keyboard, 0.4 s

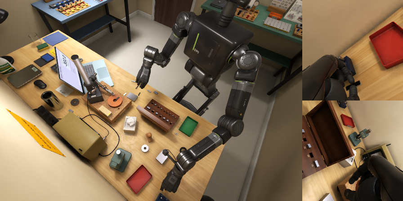R -26 748 595, -25 97 4, -15 0 -99, 4, tips 15 33 125, 15 61 126, 6 43 74, -10 40 66, -22 39 60. L 119 907 35, -3 100 -5, 58 6 81, 0, tips 17 -35 106, 19 -55 108, 7 -45 62, -10 -42 56, -22 -42 51. Base. Camera 1712, 4 84 54, 100 -4 0

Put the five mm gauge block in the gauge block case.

R> d25 r6 s14 q11 l1 z3 thumb 0 -2 -1 index 0 2 -1 L> d22 r38 w42 i8 q1 j7
